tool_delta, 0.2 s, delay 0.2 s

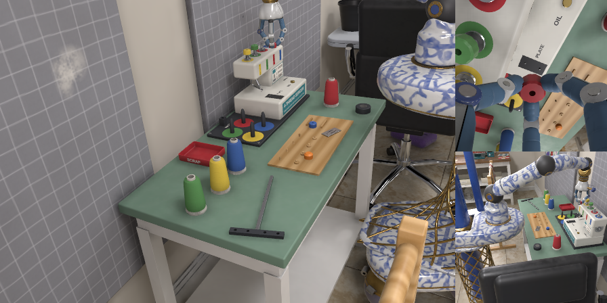R 121 456 1572, -1 100 -2, 79 0 -61, 20, tips 0 -17 146, 16 10 146, -16 9 146. Base. Camera 1470, -5 50 87, 100 10 0

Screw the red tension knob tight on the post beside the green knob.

R548427474501501501485t500521488i473484482m527485481 B500500500
